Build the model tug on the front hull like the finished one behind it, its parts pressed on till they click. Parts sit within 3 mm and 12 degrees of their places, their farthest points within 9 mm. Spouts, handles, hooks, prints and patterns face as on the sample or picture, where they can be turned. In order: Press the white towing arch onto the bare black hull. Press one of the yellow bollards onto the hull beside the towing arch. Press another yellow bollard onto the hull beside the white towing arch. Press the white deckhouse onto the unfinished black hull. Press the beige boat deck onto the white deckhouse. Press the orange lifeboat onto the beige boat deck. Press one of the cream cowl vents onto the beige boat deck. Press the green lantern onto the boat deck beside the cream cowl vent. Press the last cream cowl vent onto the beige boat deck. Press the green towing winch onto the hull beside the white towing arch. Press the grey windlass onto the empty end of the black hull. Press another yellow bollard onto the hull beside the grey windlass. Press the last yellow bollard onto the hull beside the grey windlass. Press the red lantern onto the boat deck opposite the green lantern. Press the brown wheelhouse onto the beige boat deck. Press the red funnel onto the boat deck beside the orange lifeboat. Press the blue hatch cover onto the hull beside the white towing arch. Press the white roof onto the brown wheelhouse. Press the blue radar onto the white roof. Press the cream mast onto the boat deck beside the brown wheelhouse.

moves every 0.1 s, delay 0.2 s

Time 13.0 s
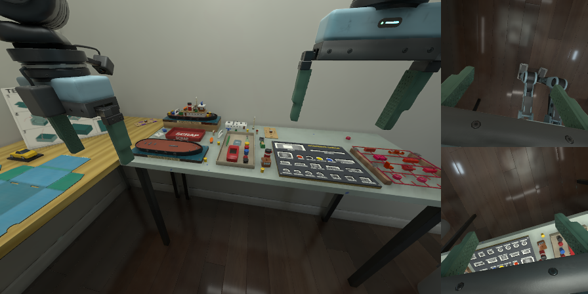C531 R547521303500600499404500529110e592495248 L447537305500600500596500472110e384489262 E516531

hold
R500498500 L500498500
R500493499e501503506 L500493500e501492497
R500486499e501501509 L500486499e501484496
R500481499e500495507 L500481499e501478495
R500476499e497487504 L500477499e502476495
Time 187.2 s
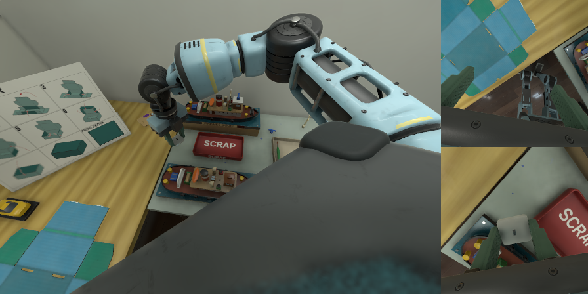C555 R464602327501600500573500568040e539528335 L399530253500600500584500554110e398479176 E468554

R513485441499531499500
R513487443499529499500
R511487448499525500500
R508490460499516500500
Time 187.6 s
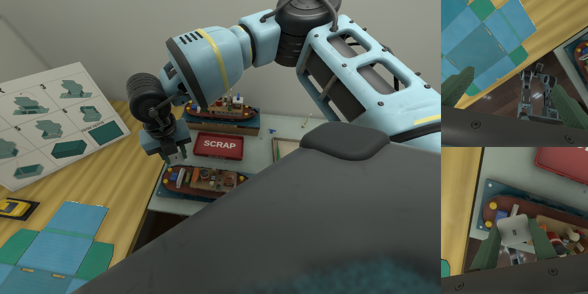C555 R471595300501600500597499525040e537520333 L399530253500600500584500554110e398479177 E468554

R506493473500508500500
R503497487
R501499495
R500500500499500499500
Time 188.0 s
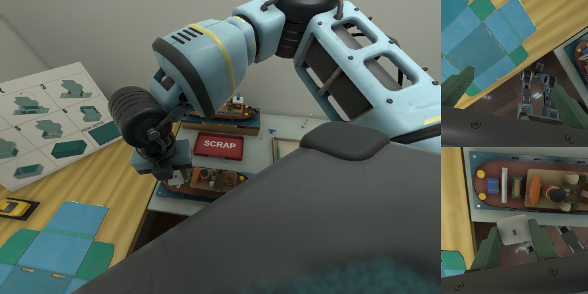C555 R473592290500600500599500514040e534516331 L399530253500600500584500554110e398479177 E468554

hold
hold
B499500499
B498497490
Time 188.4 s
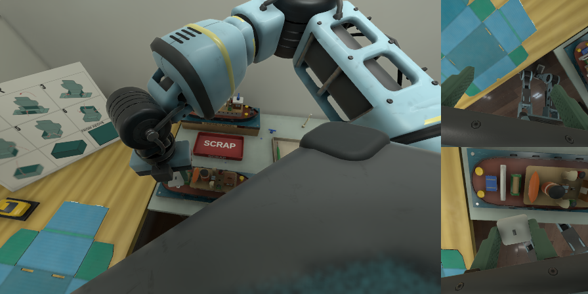C555 R473592290501600499599499514040e534517331 L399530253500600500584500554110e398479176 E468554

B495493473
B491488456
B489485444
R502500500500500501500 B488483439
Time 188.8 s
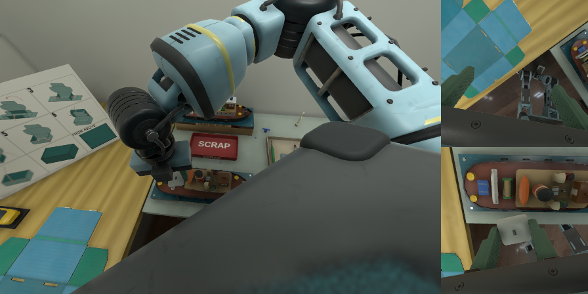C555 R473592290502600499599499514040e535517331 L399530253501600500584499554110e398479177 E468554

B488484441
B490487450
B493491466
B497496483
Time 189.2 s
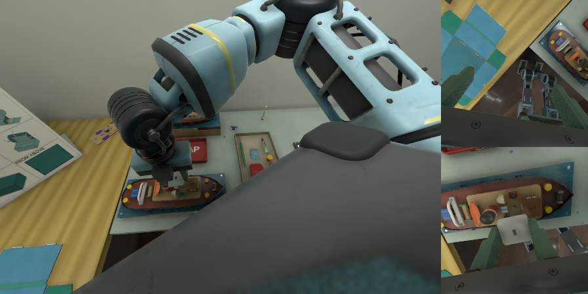C555 R472592290500600499599500514040e532517331 L399530253500600500584500554110e397479175 E468554

hold
hold
hold
hold
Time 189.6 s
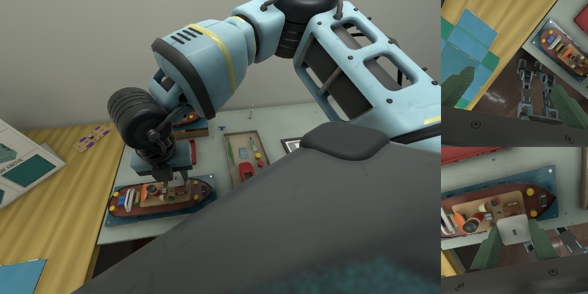C555 R473592290501600499599499514040e535517331 L399530253500600500584500554110e398479176 E468554

hold
hold
hold
R500508500
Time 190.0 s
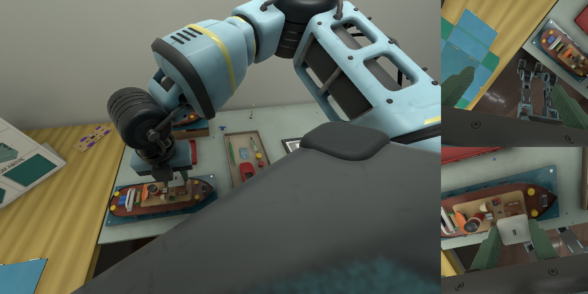C555 R473592290501600499599500514040e534517331 L399530253500600500584500554110e398479176 E468554

R500516500
R500519500500501500500
R500516500
R500509500
